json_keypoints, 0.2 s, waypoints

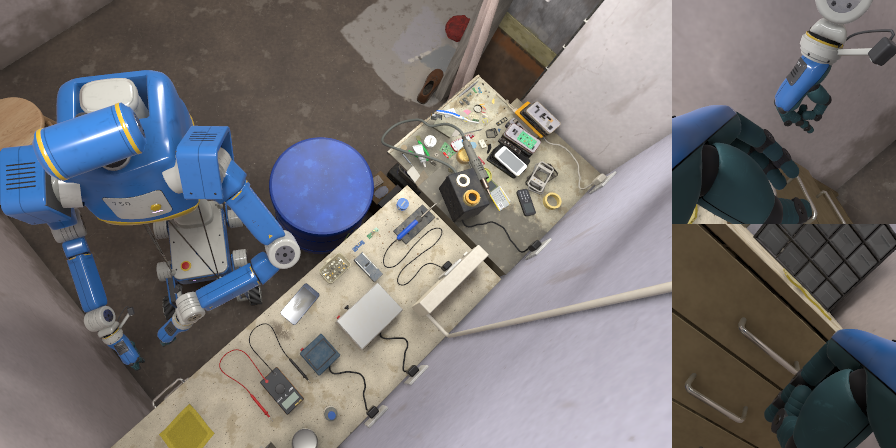R 522 -164 61, 31 13 -94, 87 36 34, 0, tips 21 44 80, 18 46 124, 6 44 74. L 459 -10 185, 1 1 -100, -52 85 0, 21, tips 15 -29 125, 21 -65 125, 4 -65 125. Base. Camera 649 387 1840, -27 11 -96, 18 98 6
{"right": {"points": [484.3, -179.2, 173.6, 513.4, -167.2, 57.4, 530.8, -160.0, 64.2], "thumb": [20.7, 43.7, 80.3], "index": [17.6, 45.6, 123.8], "middle": [6.2, 43.7, 74.5]}, "left": {"points": [458.5, -11.0, 305.5, 448.4, 7.2, 185.5, 469.8, -27.7, 185.4], "thumb": [14.9, -29.0, 124.8], "index": [21.4, -65.2, 125.5], "middle": [4.4, -64.7, 125.0]}, "base": [0.0, 0.0, 0.000]}

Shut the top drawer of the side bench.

{"done": true}
